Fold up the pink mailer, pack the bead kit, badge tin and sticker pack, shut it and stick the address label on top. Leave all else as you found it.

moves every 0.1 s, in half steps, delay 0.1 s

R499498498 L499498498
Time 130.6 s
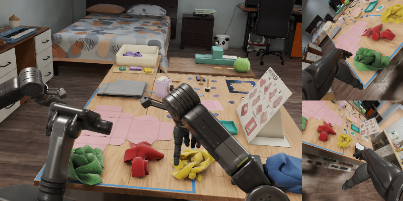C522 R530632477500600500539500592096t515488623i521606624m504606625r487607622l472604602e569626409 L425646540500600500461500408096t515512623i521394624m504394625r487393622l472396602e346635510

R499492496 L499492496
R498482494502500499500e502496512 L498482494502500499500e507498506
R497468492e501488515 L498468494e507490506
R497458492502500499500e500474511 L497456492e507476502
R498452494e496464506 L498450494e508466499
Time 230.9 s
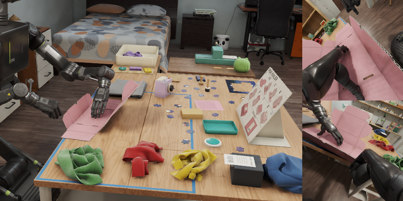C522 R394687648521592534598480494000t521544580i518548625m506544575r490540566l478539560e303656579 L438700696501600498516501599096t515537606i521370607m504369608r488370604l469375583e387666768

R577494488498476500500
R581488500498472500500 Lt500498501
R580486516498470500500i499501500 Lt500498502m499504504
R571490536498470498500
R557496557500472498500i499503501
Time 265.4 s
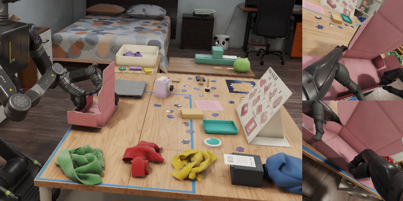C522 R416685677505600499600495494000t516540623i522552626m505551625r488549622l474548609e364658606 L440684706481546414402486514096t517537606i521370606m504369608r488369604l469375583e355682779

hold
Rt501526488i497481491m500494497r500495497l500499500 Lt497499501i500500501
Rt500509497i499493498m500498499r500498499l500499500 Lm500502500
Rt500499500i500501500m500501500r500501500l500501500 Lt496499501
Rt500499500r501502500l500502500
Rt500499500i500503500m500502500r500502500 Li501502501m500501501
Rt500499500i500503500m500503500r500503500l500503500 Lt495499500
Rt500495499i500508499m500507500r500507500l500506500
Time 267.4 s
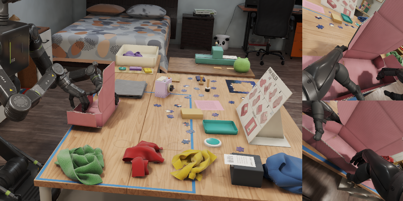C522 R416685677505600498600495493036t515521624i521573626m504573625r488574622l473575609e364658606 L440684706481546414402485514096t515537606i521370607m504370608r488369604l469375583e355682779

R496426476508486497500
R494442465509480494500
R496456452513474492500 L498504498m500501501l500501500
R495466446515470491500
R494472442515468491500
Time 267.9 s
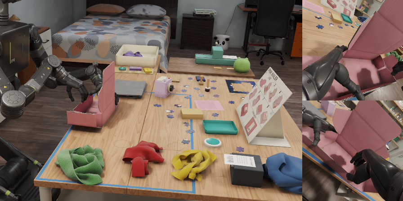C522 R416670670509599506599491507037t515521624i521573626m504573625r488574622l473575609e361650595 L440684706481546414402485514096t516536606i521370607m504370608r488369604l469375584e355682779

R491476441517466491500 Lt494498501i500500501l500499499
R493476440517464491500 Lr499500501l500499500
R493476440517466491500
R496480442516466489500 Li500501500
R496482444516466487500 Lt494498501
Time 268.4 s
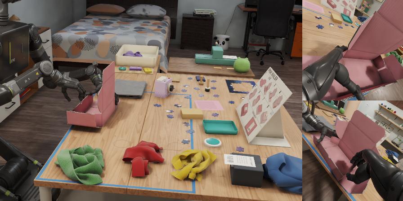C522 R414664656512597523592480535037t515521624i521573626m504573625r488574622l473575609e340639574 L440684706481546414402485514096t515536606i521369607m504369608r487369605l469375583e355682779

R499486447518468487500 Li500502500
R501490451518470485500
R506494454517470483500
R507498458517470481500
R509502462517470479500
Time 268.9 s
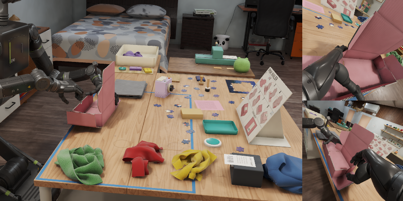C522 R415660643515590541575462555037t515521624i521573626m504573625r488574622l473575609e325630567 L440684706481546414402485514096t515537606i521371607m504369608r487369605l469375583e355682779

R508504464516472477500
R508504466516472477500
R508504466516472477500
R510504464516470477500 Li500500501m501502500
R510504464515470479500
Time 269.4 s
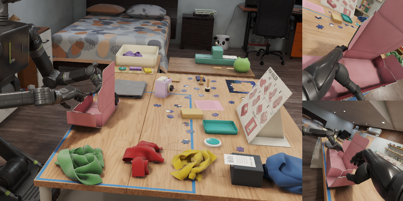C522 R417661633520579558550441563037t515521624i521573626m504573625r488574622l473575609e324640570 L440684706481546414402485514096t515537606i521371607m504369608r487369605l469375583e355682779

R512506465515472479500
R511510468515474479500 Li500501501
R509518470513476481500 Lm500501501
R508526474511478484500
R507546483508484488500e543516527
